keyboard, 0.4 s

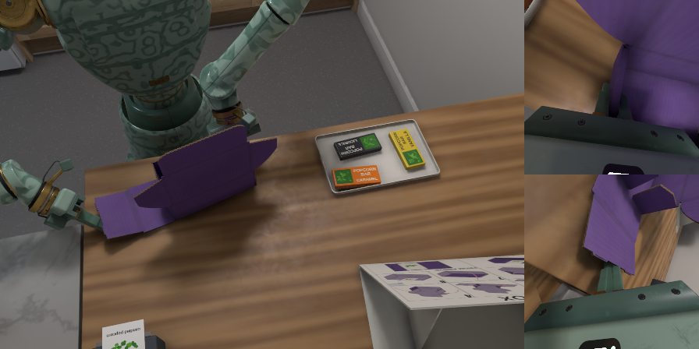R -370 856 375, 72 67 -17, 65 -74 -17, 0. L -56 849 532, 24 85 -47, -90 1 -44, 9. Base. Camera 876, -1 86 51, 100 2 0

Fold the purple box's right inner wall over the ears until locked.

R> d10 r7 w6 q3 j1 L> s1 x9
